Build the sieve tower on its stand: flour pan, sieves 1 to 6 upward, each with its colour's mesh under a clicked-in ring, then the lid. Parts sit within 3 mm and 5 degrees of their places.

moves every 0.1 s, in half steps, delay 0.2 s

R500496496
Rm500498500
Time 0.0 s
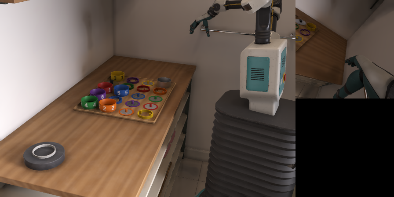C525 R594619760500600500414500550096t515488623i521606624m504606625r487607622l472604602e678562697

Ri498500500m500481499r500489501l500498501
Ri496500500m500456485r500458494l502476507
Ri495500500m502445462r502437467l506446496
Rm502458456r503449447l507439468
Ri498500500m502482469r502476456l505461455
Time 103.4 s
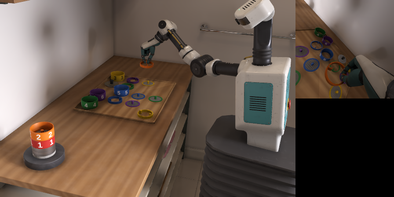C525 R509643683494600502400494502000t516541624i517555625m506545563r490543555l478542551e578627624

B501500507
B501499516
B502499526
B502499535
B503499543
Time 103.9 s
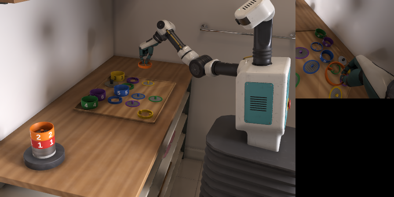C525 R503643679494600501400494499000t516541624i517555625m506545563r490543555l478542551e573627623

B504499551
B504498559
R500498496500502500500 B504498564
B505498570
B505498573
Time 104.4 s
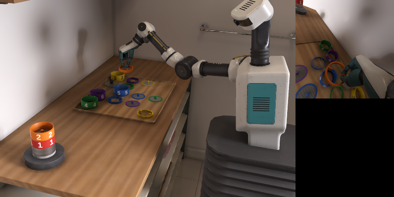C525 R473643656494600500402494480000t516541624i517555625m506545563r490543555l478542551e550627613

B505498576
B505498579
B506498579
B506498580
B505498579
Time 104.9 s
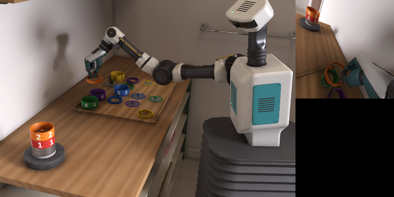C525 R436643611494600499412494454000t516541624i517555625m506545563r490543555l478542551e522628591

B505498577
B505498573
Rt503509497 B505498570
B504498564
B504498558
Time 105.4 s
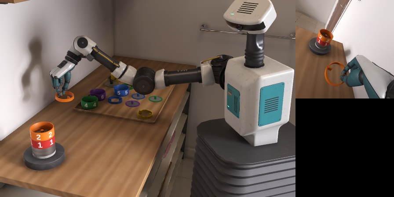C525 R414643556495600497429494430000t516541624i517555625m506545563r490543555l478542551e502628563

B504498550
B503499543
R504496500 B502499535
B502499526
B501499517
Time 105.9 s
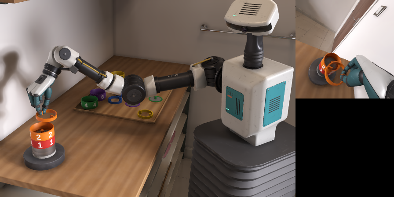C525 R408643516496600496444494417000t516540624i517555625m506545563r490543555l478542551e494628542

B500500508
hold
hold
hold
hold
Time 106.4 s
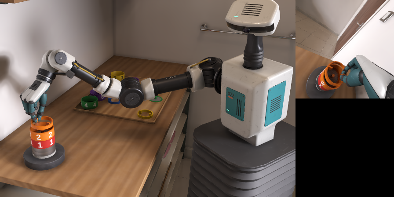C525 R408643508496600496448494415000t516540624i517555625m506545563r490543555l478542551e493628538

hold
hold
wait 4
R500502504
R495508505
R498508504
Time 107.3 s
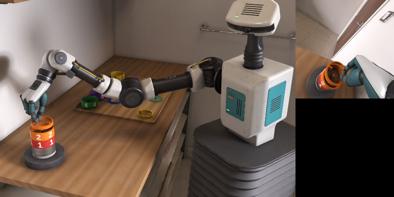C525 R408644508496600496448494415000t516540624i517555625m506545563r490543555l478542551e493628539

R502506500
R504510500
R504514500
R504516500
R504516498
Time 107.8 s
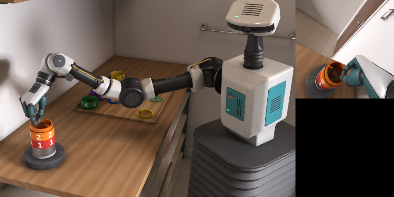C525 R407648509496600496448494415000t516540624i517555625m506545563r490543555l478542551e493629539

R504518498
R504516498
R504512498
R502508500
R502504500
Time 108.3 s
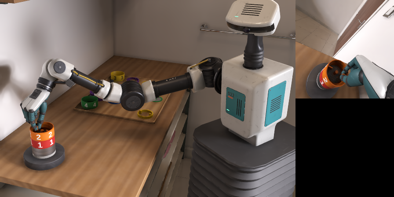C525 R407653508496600496448494415000t516540624i517555625m506545563r490543555l478542551e494632540

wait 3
R504498498
R504500498
hold
hold
R504498498t500505498i500495498
Rt500499500i500499500
Rt500498500i500502500
R504496498t501496500i500504500
R508496497t501496500i500505500
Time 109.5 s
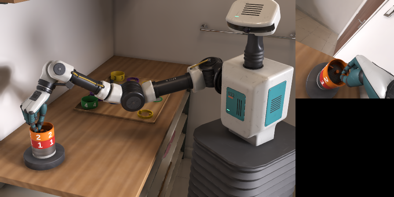C525 R407654508496600496448494415000t516539624i517555625m506545563r490543555l478542551e494632540

R510492497
R510480497t499497500i499502500m500498503r500498504l500499504
R513470495t499493500i499505500m500499504l500499503
R524470489504508497500t499485500i499513500m500499507r500498507l501498506
R532478484509520491500t499487500i499512500m500500506r500500504l500500503
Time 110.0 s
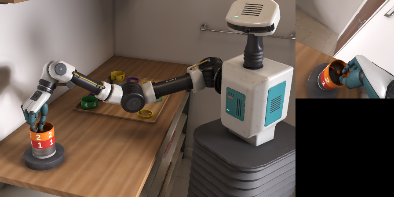C525 R408652508496600496448494415003t516534624i516560625m506544565r490542558l478541553e494633540

R524488487507548493500m500500503r500500504l500500503
R511494495502574496500m500500504r500500502l500500502
R504498500500586500500r500500502
R502496500500590500500i500501500m500500503r500500502
R502496498500590500500l501500501
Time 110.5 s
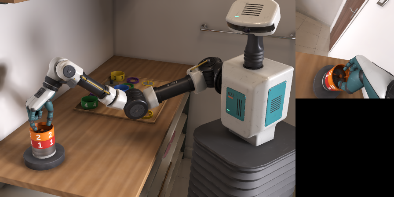C525 R412649505500600500418500443023t515520624i515573625m506543572r490541564l478540558e499642533

R504496498500590500500r500499501
R504496498502590500500r500499501
R502496500502586500500l500499501
R502496500502564500500
R502496500502540500500
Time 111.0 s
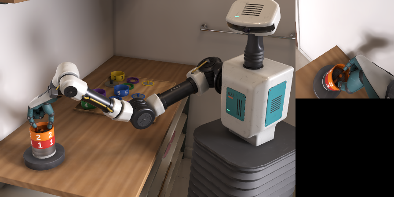C525 R412649505500600499403500524024t515520624i515574625m506543574r490540566l479540559e503640519

hold
hold
R504496498500500500500
hold
hold
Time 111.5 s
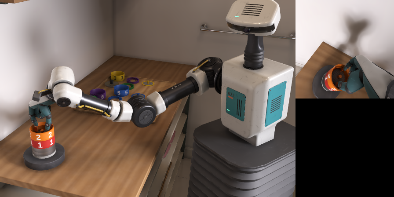C525 R412649505500600500412500548024t515520624i515574625m506543574r490540566l478539560e503636516

hold
hold
hold
R502494500
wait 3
R502498500500502500500
R502500500500504502500
R502502500
R502504498
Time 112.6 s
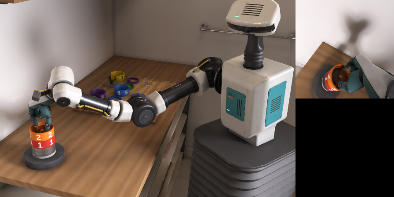C525 R412649506500600500412500548024t515520624i515574625m506543574r490540566l478539560e502636516

R502510500500500498500
R504520500
R502528500498500496500
R502536500499500494500
R502544500
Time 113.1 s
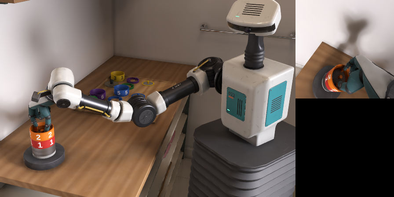C525 R412650505499600499413499549024t515520624i515574625m506543574r490540566l478539560e502636516

R502548498501500492500
R504548498
Rm500500499r500500499l501500499
hold
Rr500500498
